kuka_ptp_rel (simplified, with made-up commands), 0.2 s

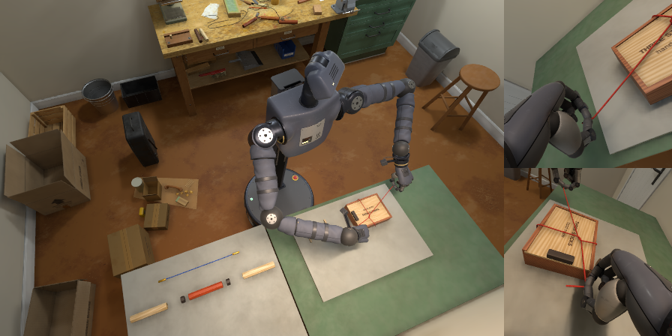R joints 62 22 -72 77 91 -61 -23, 528 22 908, -25 8 -97, 31 95 0, 0, tips 17 42 107, 19 51 108, 6 45 63, -10 43 56, -22 42 51. L joints 30 84 -54 124 40 -47 54, 445 349 913, 0 0 -100, -100 5 0, 0, tips 18 -40 107, 19 -51 108, 7 -45 63, -10 -43 56, -22 -42 51. Torso joints 743. Base. Camera 647 -580 2170, -44 23 -87, 47 88 0

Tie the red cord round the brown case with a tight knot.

R: PTP_REL {A1 0.00, A2 0.03, A3 0.00, A4 0.06, A5 -0.01, A6 0.01, A7 0.02}
R: GRIP(0.2)
